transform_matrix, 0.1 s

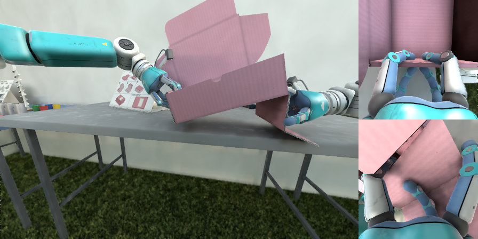R 523 -145 55, -1 98 -20, 3 -20 -98, 21, tips 0 -55 123, 88 0 114, 0 -21 94, -90 0 112. L 538 89 78, -3 -75 -66, -72 -44 53, 18, tips 0 19 120, 17 0 121, 0 -12 116, -13 0 117. Base. Head 10 14. Camera 172 17 118, 95 17 -25, 18 -98 0
right matrix: 1.000 0.027 -0.007 0.523 0.012 -0.202 0.979 -0.145 0.025 -0.979 -0.202 0.055; gripper: 0.021; thumb: 0.000 -0.055 0.123; index: 0.088 0.000 0.114; middle: 0.000 -0.021 0.094; ring: -0.090 0.000 0.112
left matrix: 0.689 -0.724 -0.025 0.538 -0.492 -0.442 -0.751 0.089 0.532 0.530 -0.660 0.078; gripper: 0.018; thumb: 0.000 0.019 0.120; index: 0.017 0.000 0.121; middle: 0.000 -0.012 0.116; ring: -0.013 0.000 0.117
base: 0.000 0.000 0.000
head: 0.179 0.251

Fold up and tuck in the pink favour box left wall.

right matrix: 1.000 0.022 -0.008 0.522 0.012 -0.198 0.980 -0.141 0.020 -0.980 -0.198 0.048; gripper: 0.009; thumb: 0.000 -0.051 0.123; index: 0.086 0.000 0.114; middle: 0.000 -0.019 0.097; ring: -0.089 0.000 0.113
left matrix: 0.686 -0.726 -0.048 0.536 -0.441 -0.362 -0.822 0.083 0.579 0.585 -0.568 0.083; gripper: 0.003; thumb: 0.000 -0.005 0.104; index: -0.016 0.000 0.093; middle: 0.000 0.018 0.095; ring: 0.018 0.000 0.094
